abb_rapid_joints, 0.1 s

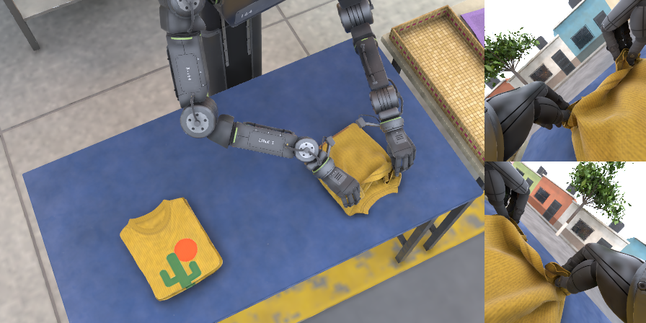R joints 34 20 -62 78 -20 -33 71, 610 -27 823, 45 17 -88, 85 24 48, 0, tips 13 30 105, 18 43 106, 3 42 107, -11 38 103, -23 40 92. L joints 14 16 -25 83 3 -25 21, 607 124 822, 46 -14 -87, -85 19 -48, 0, tips 16 -36 105, 19 -47 107, 4 -36 103, -11 -38 102, -24 -40 92. Torso joints 779. Base. Camera 975 -553 2268, -39 20 -90, 53 85 -4
T_ROB_R: MoveAbsJ [34.1,20.1,-62.4,77.5,-19.7,-32.9,70.5], vmax, fine, tool0;
T_ROB_R: g_MoveTo 0.2;
T_ROB_R: Set_thumb [13.4,29.6,105.0];
T_ROB_R: Set_index [18.0,42.9,105.7];
T_ROB_R: Set_middle [3.4,41.9,106.8];
T_ROB_R: Set_ring [-11.0,38.4,102.6];
T_ROB_R: Set_little [-23.3,40.0,91.7];
T_ROB_L: MoveAbsJ [14.4,15.5,-25.4,83.4,2.5,-25.4,21.2], vmax, fine, tool0;
T_ROB_L: g_MoveTo 0.0;
T_ROB_L: Set_thumb [15.8,-36.2,105.4];
T_ROB_L: Set_index [18.6,-46.6,106.8];
T_ROB_L: Set_middle [4.2,-36.2,102.5];
T_ROB_L: Set_ring [-10.9,-38.4,101.7];
T_ROB_L: Set_little [-23.6,-39.8,92.1];
Set_torso [779.4];
Set_base [0.0,0.0,0.0];

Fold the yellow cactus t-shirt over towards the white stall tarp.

T_ROB_R: MoveAbsJ [34.6,19.6,-62.7,75.9,-18.3,-32.2,70.2], vmax, fine, tool0;
T_ROB_R: g_MoveTo 0.0;
T_ROB_R: Set_thumb [19.6,72.5,76.2];
T_ROB_R: Set_index [14.6,16.8,90.6];
T_ROB_R: Set_middle [4.7,26.0,97.4];
T_ROB_R: Set_ring [-10.9,37.9,102.3];
T_ROB_R: Set_little [-23.6,40.1,91.6];
T_ROB_L: MoveAbsJ [15.1,15.1,-25.9,81.7,3.0,-25.4,21.1], vmax, fine, tool0;
T_ROB_L: Set_thumb [20.4,-80.5,73.8];
T_ROB_L: Set_index [14.0,-15.9,89.9];
T_ROB_L: Set_middle [4.2,-30.0,98.5];
T_ROB_L: Set_ring [-10.9,-38.3,101.7];
T_ROB_L: Set_little [-23.5,-39.7,92.1];
Set_base [-0.2,0.0,0.0];
